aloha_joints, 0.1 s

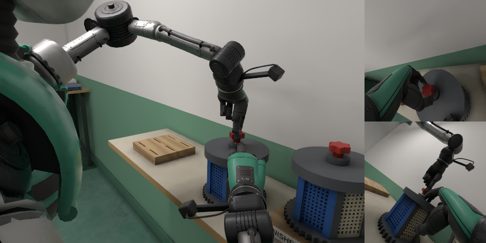R joints 40 48 -55 116 37 1 13, 501 24 119, 48 68 -55, 31 46 83, 71, tips 15 4 125, 24 90 126, 7 90 125, -10 40 66, -21 39 59. L joints 135 23 -121 98 85 -85 112, 562 110 190, -1 1 -100, -72 -69 0, 19, tips 18 -21 124, 15 -67 124, 7 -43 65, -9 -41 58, -21 -40 52. Torso joints 192. Base. Camera 153 -441 413, 39 88 -28, 91 -41 -1
[2.356, 0.404, -2.108, 1.703, 1.476, -1.490, 1.952, 0.20, 0.018, -0.021, 0.124, 0.015, -0.067, 0.124, 0.007, -0.043, 0.065, -0.009, -0.041, 0.058, -0.021, -0.040, 0.052, 0.703, 0.834, -0.960, 2.027, 0.644, 0.026, 0.230, 0.73, 0.015, 0.004, 0.125, 0.024, 0.090, 0.126, 0.007, 0.090, 0.125, -0.010, 0.040, 0.066, -0.021, 0.039, 0.059, 0.192, 0.000, 0.000, 0.000]

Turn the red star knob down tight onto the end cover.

[2.377, 0.588, -2.115, 1.849, 1.361, -1.217, 1.543, 0.04, 0.016, -0.040, 0.120, 0.017, -0.055, 0.121, 0.007, -0.044, 0.063, -0.010, -0.042, 0.056, -0.021, -0.041, 0.051, 0.711, 0.834, -0.975, 2.017, 0.644, 0.011, 0.230, 0.58, 0.015, 0.004, 0.125, 0.023, 0.076, 0.126, 0.007, 0.081, 0.125, -0.010, 0.040, 0.066, -0.021, 0.039, 0.059, 0.191, 0.000, 0.000, 0.000]
